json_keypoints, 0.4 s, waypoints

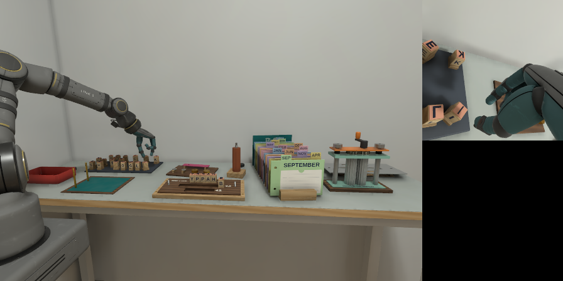R 546 -109 77, 0 0 -100, 72 -70 0, 11, tips 12 22 105, 13 56 106, 5 36 62. Base. Camera -308 -474 292, 98 12 -18, 12 -99 -2
{"arm": {"points": [545.6, -108.6, 196.5, 534.6, -98.1, 76.5, 556.9, -119.9, 76.6], "thumb": [12.2, 22.5, 104.7], "index": [12.9, 56.2, 105.8], "middle": [5.0, 36.3, 62.3]}, "base": [0.0, 0.0, 0.000]}

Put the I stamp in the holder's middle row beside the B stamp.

{"arm": {"points": [555.0, -91.1, 187.3, 544.1, -79.8, 67.3, 565.9, -102.4, 67.3], "thumb": [12.4, 22.9, 104.7], "index": [12.8, 56.0, 105.8], "middle": [4.9, 36.6, 61.7]}, "base": [-0.1, -0.1, 0.000]}
